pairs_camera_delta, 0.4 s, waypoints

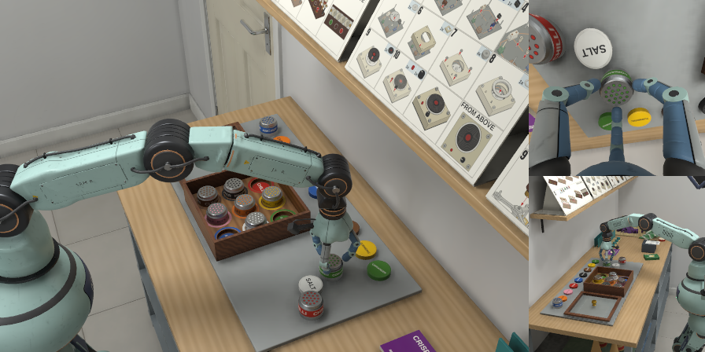R 159 195 1554, 5 77 63, 36 -60 71, 52, tips 0 -35 146, 29 17 146, -29 17 146. Base. Camera 2052, -5 -78 -62

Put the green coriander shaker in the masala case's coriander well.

position x=+0 y=+3 z=+2 rotation rx=+0.0 ry=+0.1 rz=-0.1 grip=+2 thumb thumb_x=+0 thumb_y=+1 thumb_z=+0 index index_x=+0 index_y=+0 index_z=+1 middle middle_x=+0 middle_y=+0 middle_z=+1 | base forward=+0 left=+0 turn_left=+0.0
